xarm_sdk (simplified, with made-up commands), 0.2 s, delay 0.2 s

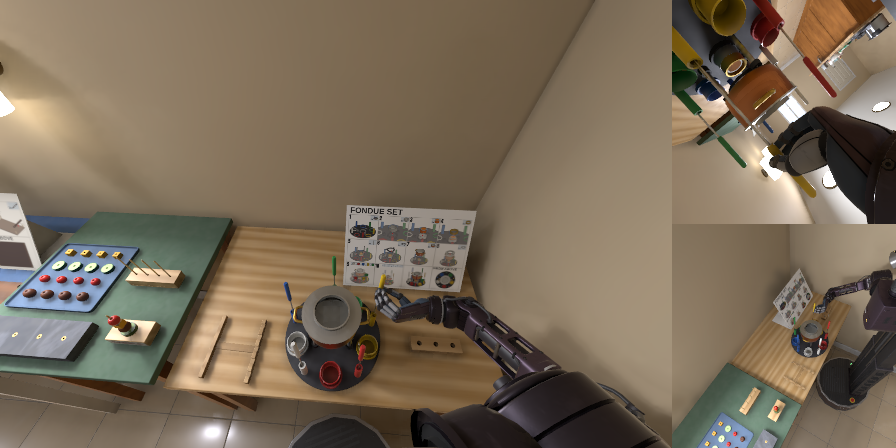R 382 -228 232, 90 43 1, -42 89 -17, 8, tips 13 28 105, 18 49 106, 3 48 105, -11 44 102, -23 44 91. Base. Head -17 47. Camera 126 -27 822, 65 -20 -73, -29 -96 0
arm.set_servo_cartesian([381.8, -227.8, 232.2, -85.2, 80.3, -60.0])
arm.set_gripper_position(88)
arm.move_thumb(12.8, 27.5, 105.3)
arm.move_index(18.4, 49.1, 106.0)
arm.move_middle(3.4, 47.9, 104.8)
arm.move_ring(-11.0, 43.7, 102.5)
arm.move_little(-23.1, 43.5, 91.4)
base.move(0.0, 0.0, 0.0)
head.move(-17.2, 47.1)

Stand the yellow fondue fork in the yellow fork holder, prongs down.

arm.set_servo_cartesian([381.2, -225.0, 179.4, -82.0, 81.5, -56.9])
arm.set_gripper_position(0)
arm.move_thumb(11.8, 37.5, 102.3)
arm.move_index(17.2, 43.8, 105.0)
arm.move_middle(3.3, 47.9, 105.8)
arm.move_ring(-9.9, 40.5, 101.0)
base.move(-0.1, -0.2, 0.0)
